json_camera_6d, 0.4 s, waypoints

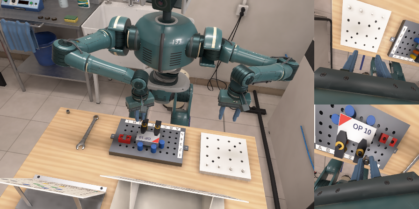R -76 58 1057, -6 73 68, -91 25 -34, 16. L 285 51 972, -5 73 68, -99 -14 7, 46. Base. Camera 874, 5 -73 -68
{"right": {"position": [-0.076, 0.058, 1.057], "rotation": [0.413, 0.641, -0.647, -0.909, 0.245, -0.338], "gripper": 0.016}, "left": {"position": [0.285, 0.051, 0.972], "rotation": [-0.147, 0.673, -0.725, -0.988, -0.137, 0.074], "gripper": 0.046}, "base": [0.000, 0.000, 0.000]}

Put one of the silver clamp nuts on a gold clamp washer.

{"right": {"position": [-0.003, 0.071, 1.050], "rotation": [0.719, 0.500, -0.483, -0.693, 0.461, -0.555], "gripper": 0.000}, "left": {"position": [0.285, 0.050, 0.971], "rotation": [-0.137, 0.674, -0.726, -0.989, -0.128, 0.068], "gripper": 0.046}, "base": [0.000, 0.000, 0.000]}
